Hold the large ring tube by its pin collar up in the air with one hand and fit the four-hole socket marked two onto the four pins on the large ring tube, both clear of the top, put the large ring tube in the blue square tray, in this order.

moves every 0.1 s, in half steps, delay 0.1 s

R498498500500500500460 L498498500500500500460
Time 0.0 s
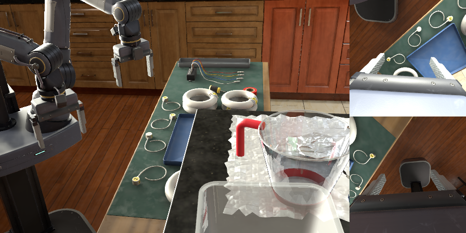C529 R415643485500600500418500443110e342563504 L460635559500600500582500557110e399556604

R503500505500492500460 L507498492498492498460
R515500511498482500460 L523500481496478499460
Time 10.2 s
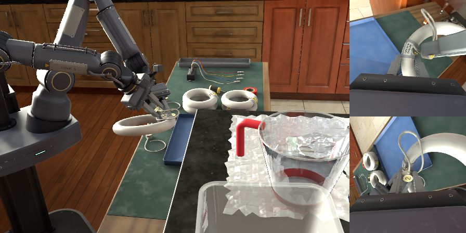C529 R479654537553581525454552428024e372587513 L484665542542562434424484437033e423564605

R499472496513510505500 L496496503511510506500
R501462485518514508500 L498494502518514506500
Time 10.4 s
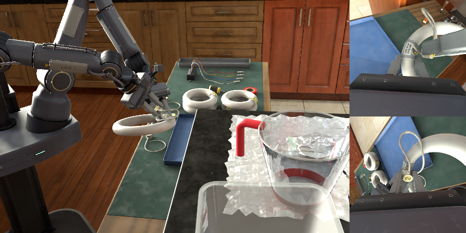C529 R479651537552581527451554432024e372587513 L484665542538566435422485439033e422563604

R505458476522518510500 L499494504522518508500
R508464460526520509500 L499494506526520509500
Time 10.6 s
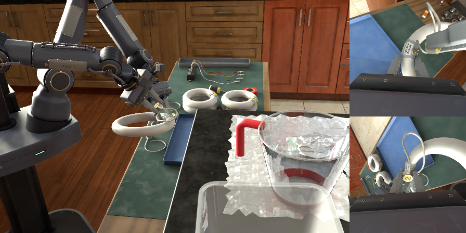C529 R480647534551581530445557439024e372588511 L484665542532571438419488443033e421562602

R509476447526520507500 L499494506526518509500
R509490437526518507500 L499494506526518509500
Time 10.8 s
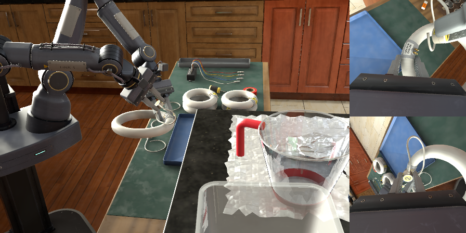C529 R481645529551579534439561449024e372590507 L484664542526578443415490448033e421561600

R507500435524516505500 L497494507524516507500
R503508438521516504500 L499494506522514506500
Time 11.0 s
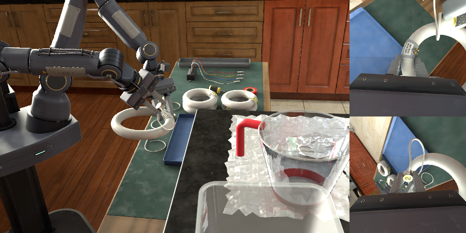C529 R482645522551577537435564458024e373593503 L484664543520583449412492453033e421561599

R499512449517512503500 L499494504517512503500
R498510464511508502500 L498496502511508502500
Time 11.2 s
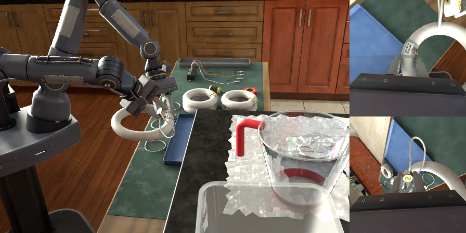C529 R482646517552575540432565466024e373595499 L485664543517587453410494456033e421561598

R499510474506506501500 L498498502506504501500
R498504488 L498496502504502501500
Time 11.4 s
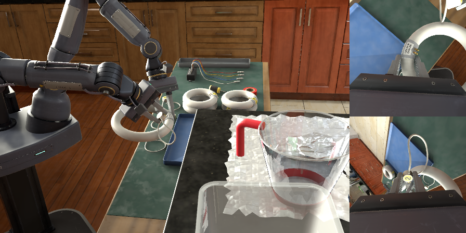C529 R482647514553575541431566469024e373596497 L485664544516588456410495457033e422561597

L496496501
R496498501500500500500
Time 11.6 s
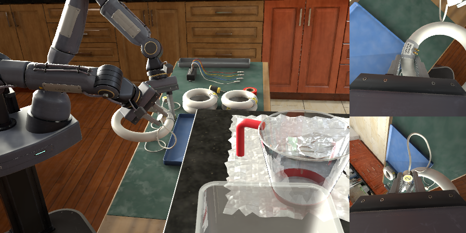C529 R482647513553574541431566470024e373596497 L485664544516589456409495458033e422561597

hold
hold
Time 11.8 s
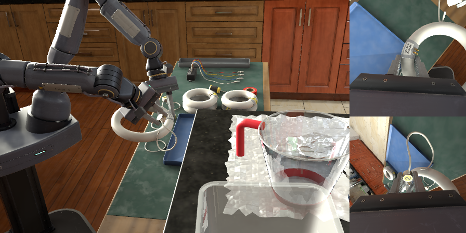C529 R482647513553574541431566470024e373596497 L485664544516589456409495458033e422561597

hold
hold
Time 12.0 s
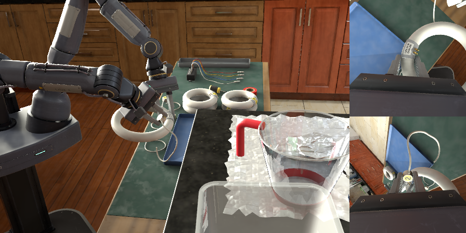C529 R482647513553574541431566470024e373596497 L485664544516589456409495458033e422561597

hold
hold
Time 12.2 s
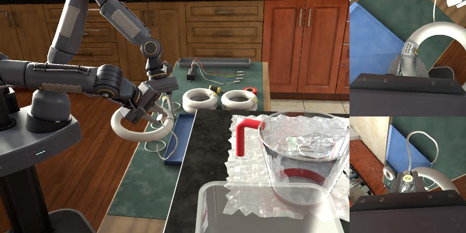C529 R482647513553574541431566470024e373596497 L485664544516589456409495458033e422561597

hold
hold
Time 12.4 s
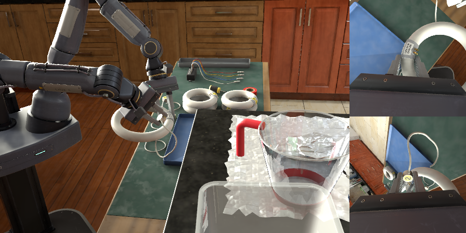C529 R482647513553574541431566470024e373596497 L485664544516589456409495458033e422561597

hold
hold
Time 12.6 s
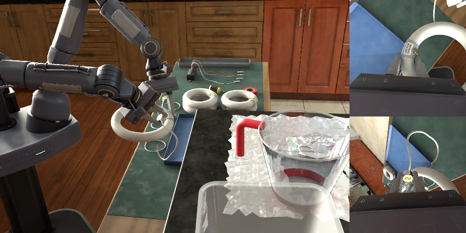C529 R482647513553574541431566470024e373596497 L485664544516589456409495458033e422561597

hold
hold
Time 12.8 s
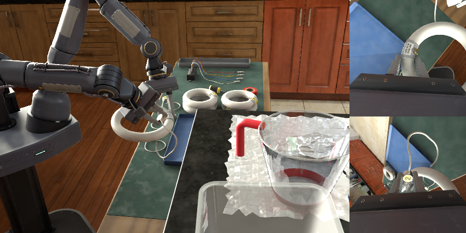C529 R482647513553574541431566470024e373596497 L485664544516589456409495458033e422561597

hold
hold
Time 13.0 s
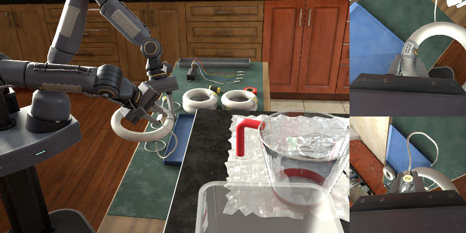C529 R482647513553574541431566470024e373596497 L485664544516589456409495458033e422561597

hold
R493500514
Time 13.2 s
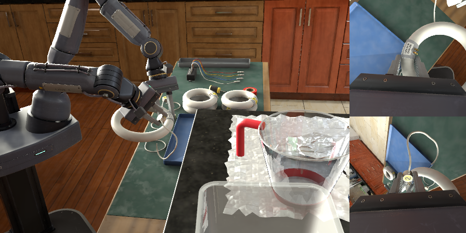C529 R482647513553574541431566470024e373596497 L485664544516589456409495458033e422561597

R490502531
R488506551
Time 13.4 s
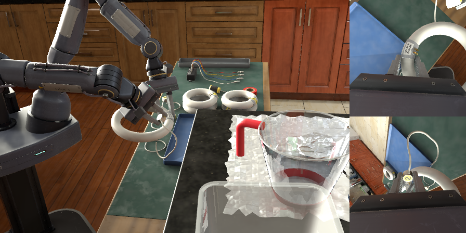C529 R482648516553574541431566470024e373595498 L485664544516589456409495458033e422561597

R488508562
R486512568
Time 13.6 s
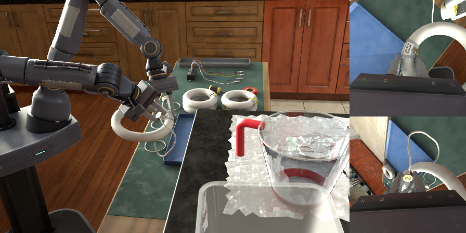C529 R481649522553574541431566470024e372592500 L485664544516589456409495458033e422561597

R487514564
R489514555
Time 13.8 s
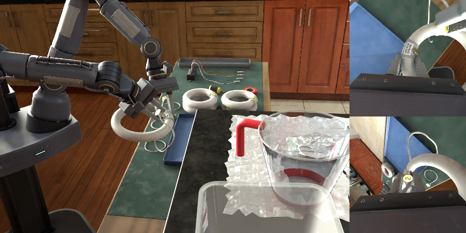C529 R480651529553574541431566470024e372590503 L485664544516589456409495458033e422561597

R490514541
R492512530
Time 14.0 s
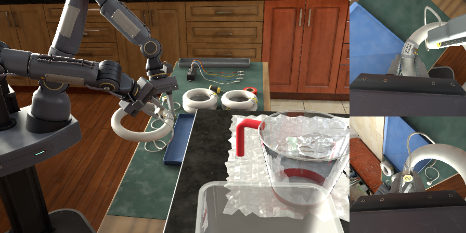C529 R479652533553574541431566470024e372590504 L485664544516589456409495458033e422561597

R494508522
R496504511
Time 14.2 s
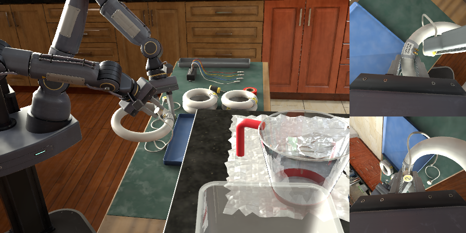C529 R479653536553574541431566470024e372590505 L485664544516589456409495458033e422561597

R497502505
hold
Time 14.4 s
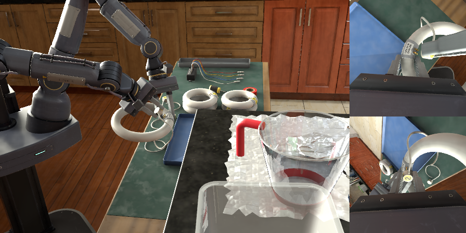C529 R479654536553574541431566470024e372590506 L485664544516589456409495458033e422561597

hold
hold
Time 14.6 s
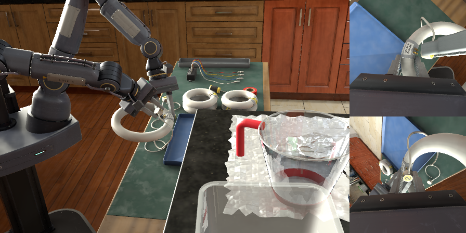C529 R479654536553574541431566470024e372590506 L485664544516589456409495458033e422561597

hold
R500500502502504500500
R505504505502508500500
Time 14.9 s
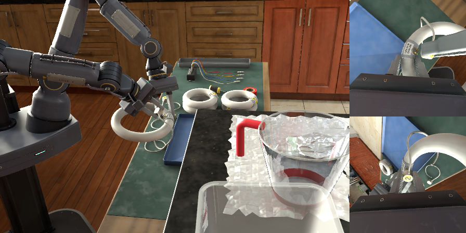C529 R479654536553574541431566470024e372590506 L485664544516589456409495458033e422561597

R507508505500508500500
R507508505
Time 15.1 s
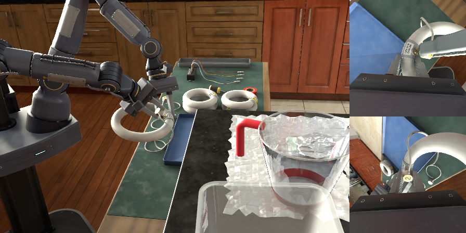C529 R480655537554574540430566473024e373590507 L485664544516589456409496458033e422561597

R504506501
R502506502
